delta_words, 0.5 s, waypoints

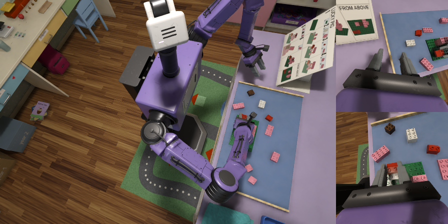R 310 1015 353, 28 67 69, 93 0 -37, 30. L 414 931 599, 53 71 -47, -66 0 -75, 48. Base. Camera 1077, -12 92 37, 99 13 0

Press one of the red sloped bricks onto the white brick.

R down 9 tipnear 1 close 30 L right 0
